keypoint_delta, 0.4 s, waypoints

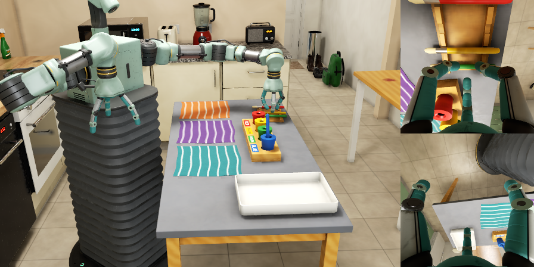R -298 487 1213, 0 100 0, 61 0 80, 142, tips 0 -82 147, 71 41 147, -71 41 147. L 323 677 1797, 0 100 1, 91 0 42, 34, tips 0 25 147, 22 -12 147, -21 -12 147. Base. Camera 739, -1 41 91, 100 3 0

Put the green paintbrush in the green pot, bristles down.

R500500500 L500534499503501502495501498t500500500i500500500m500500500 B500500500
